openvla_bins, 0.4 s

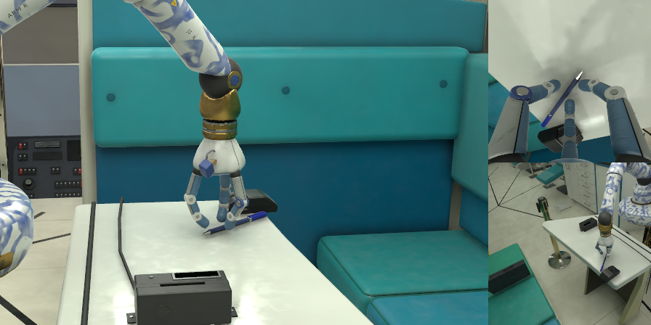R -45 99 1439, -2 97 25, -74 -19 64, 33, tips 0 -25 147, 21 12 147, -21 12 147. Camera 486, 2 -97 -25

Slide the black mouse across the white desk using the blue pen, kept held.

128 126 138 128 131 129 61 128 128 128 128 128 128 128 128 128
